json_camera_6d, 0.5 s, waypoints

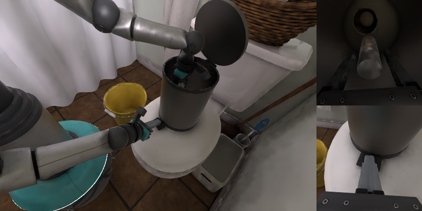R -3 72 608, 52 -11 84, 74 55 -39, 0. L 83 -52 611, -9 61 79, -64 57 -52, 68. Camera 966, 6 -62 -78
{"right": {"position": [-0.003, 0.072, 0.608], "rotation": [0.424, -0.828, -0.367, 0.738, 0.551, -0.389], "gripper": 0.000}, "left": {"position": [0.083, -0.052, 0.611], "rotation": [0.766, 0.550, -0.334, -0.636, 0.571, -0.519], "gripper": 0.068}}

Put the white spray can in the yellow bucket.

{"right": {"position": [-0.005, 0.076, 0.611], "rotation": [0.431, -0.829, -0.357, 0.739, 0.551, -0.386], "gripper": 0.000}, "left": {"position": [0.083, -0.051, 0.611], "rotation": [0.766, 0.550, -0.334, -0.636, 0.571, -0.519], "gripper": 0.004}}
